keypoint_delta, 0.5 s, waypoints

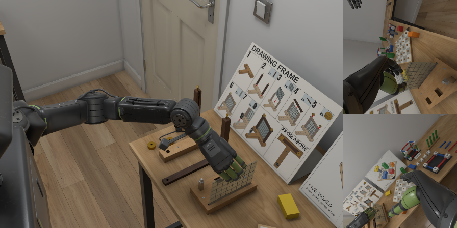R 167 703 341, 17 37 91, 92 27 -28, 96, tips 15 -12 123, 21 106 124, 4 106 125, -13 107 122, -28 104 102. L 158 899 738, 52 82 22, -36 -2 93, 30, tips 15 -24 124, 21 -69 125, 4 -69 125, -13 -69 122, -27 -72 109. Base. Camera 1052, -1 68 74, 100 1 0

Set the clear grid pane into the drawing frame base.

R500500500500500500500500500 L505510503505500491498500507t500495500i500504500m500505500r500505500l500505500 B500500500
